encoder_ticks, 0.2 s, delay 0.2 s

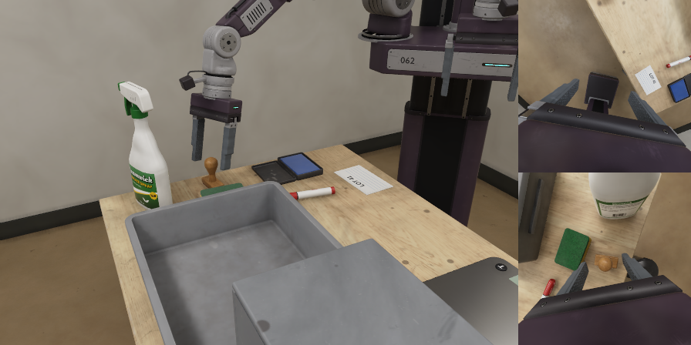R joints 34 71 52 7 44 -24, 548 -493 71, 25 -6 -97, -26 -97 0, 75. L joints -23 25 101 0 54 23, 407 40 233, 0 0 -100, 0 -100 0, 110. Torso joints 803. Camera 1388 -29 532, -82 -34 -46, -36 93 -4
2437,2852,2639,2128,2544,1778,75,1788,2331,3195,2048,2665,2309,110,803

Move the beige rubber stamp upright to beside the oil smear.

2435,2908,2580,2128,2543,1780,75,1788,2331,3197,2048,2665,2309,110,803
